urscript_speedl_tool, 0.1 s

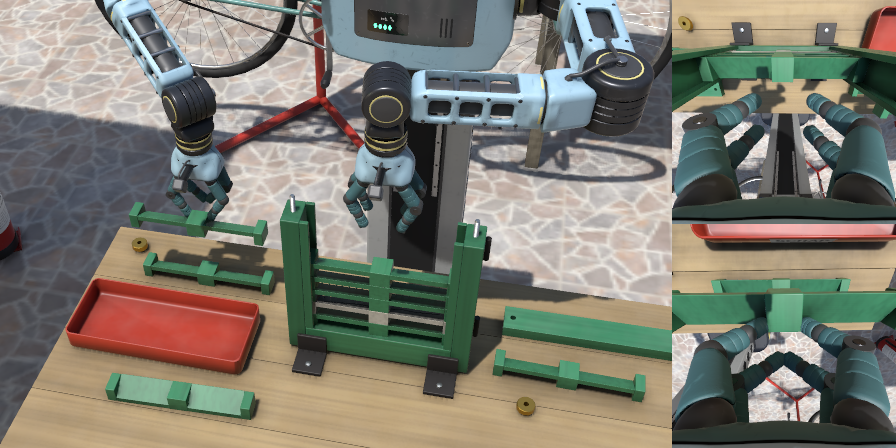R -248 1068 1158, -1 100 0, -98 -1 22, 25, tips 19 -20 130, 19 21 131, -19 5 125, -19 -5 125. L 59 936 991, 1 100 0, -98 1 22, 42, tips 19 29 131, 19 -29 131, -19 -29 131, -19 29 131. Base. Camera 1987, -1 69 72, 100 2 0

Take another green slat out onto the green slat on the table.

speedl(in_tool([-0.003, -0.005, 0.187, 0.00, 0.00, 0.00]), a=5) # right
rq_move(231) # right
set_thumb([0.000, 0.000, 0.000]) # right
set_index([0.000, 0.000, 0.000]) # right
set_middle([0.000, 0.000, 0.000]) # right
set_ring([0.000, 0.000, 0.000]) # right
speedl(in_tool([-0.001, -0.002, 0.138, 0.00, 0.00, 0.00]), a=5) # left
rq_move(161) # left
set_thumb([0.000, 0.000, 0.000]) # left
set_index([0.000, 0.000, 0.000]) # left
set_middle([0.000, 0.000, 0.000]) # left
set_ring([0.000, 0.000, 0.000]) # left
set_base([0.000, 0.000, 0.00])
